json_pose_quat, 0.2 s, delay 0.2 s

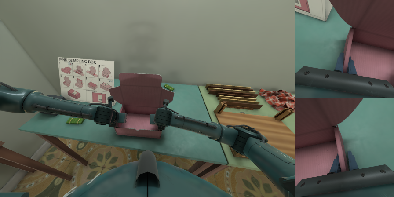R 448 -75 25, 50 -8 -86, -9 -99 4, 20. L 460 157 38, 54 -5 -84, -9 -100 0, 9. Base. Head 0 42. Camera 110 0 510, 74 0 -67, 0 -100 0
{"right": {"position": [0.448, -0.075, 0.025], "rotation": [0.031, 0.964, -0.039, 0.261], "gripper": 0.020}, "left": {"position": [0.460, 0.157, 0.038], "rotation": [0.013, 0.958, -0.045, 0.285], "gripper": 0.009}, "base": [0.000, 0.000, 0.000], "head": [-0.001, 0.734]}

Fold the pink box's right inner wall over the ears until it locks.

{"right": {"position": [0.450, -0.074, 0.036], "rotation": [0.015, 0.960, -0.049, 0.275], "gripper": 0.024}, "left": {"position": [0.461, 0.157, 0.037], "rotation": [0.013, 0.958, -0.048, 0.283], "gripper": 0.000}, "head": [-0.004, 0.734]}
